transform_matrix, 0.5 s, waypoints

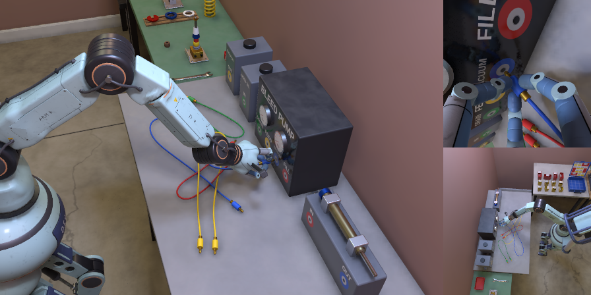R 664 57 910, 68 36 -64, -71 12 -69, 12, tips 0 -16 146, 14 3 146, -12 3 144. Base. Camera 363 -894 1931, 13 70 -70, 99 -17 1
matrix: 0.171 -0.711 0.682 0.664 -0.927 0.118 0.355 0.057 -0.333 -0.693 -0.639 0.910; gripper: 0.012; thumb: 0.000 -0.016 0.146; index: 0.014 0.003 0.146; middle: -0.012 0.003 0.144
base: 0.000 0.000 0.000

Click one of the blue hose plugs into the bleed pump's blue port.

matrix: 0.171 -0.720 0.672 0.680 -0.887 0.185 0.424 0.059 -0.429 -0.669 -0.607 0.911; gripper: 0.000; thumb: 0.000 -0.018 0.147; index: -0.003 0.001 0.138; middle: 0.005 0.000 0.135
